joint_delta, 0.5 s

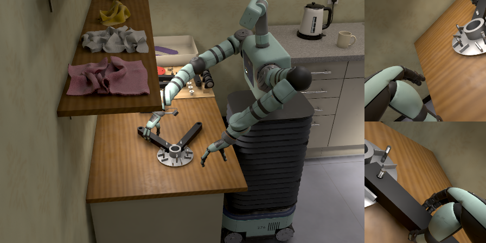R joints 87 0 -74 37 77 -49 38, 603 162 31, -2 3 -100, 80 60 1, 41, tips 12 12 105, 18 66 106, 4 66 105. L joints 36 124 -68 130 -152 23 -100, 359 471 105, 0 0 -100, -99 -17 0, 81, tips 13 10 103, 18 -89 104, 3 -89 105. Torso joints 213. Base. Camera 627 1745 1123, -9 -84 -54, -99 11 0

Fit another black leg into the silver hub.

R510517505533501477524503t500499500i500503500m500502500 B500500500
